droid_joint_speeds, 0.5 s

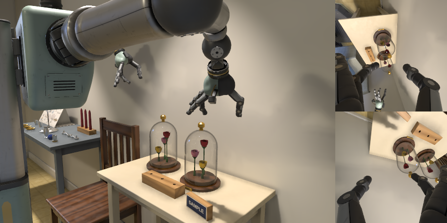R joints 118 85 -108 130 -64 2 11, 488 -311 339, 44 31 -84, -58 82 0, 92, tips 0 -55 145, 23 102 129, 0 54 147, -23 103 129. L joints 138 76 -110 127 -74 22 -33, 469 278 439, 32 -37 -87, 94 6 32, 54, tips 0 37 145, 23 -101 131, 0 -35 146, -23 -103 129. Torso joints 792. Base. Camera -100 -867 465, 55 82 -15, 83 -56 -1

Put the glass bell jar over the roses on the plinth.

done
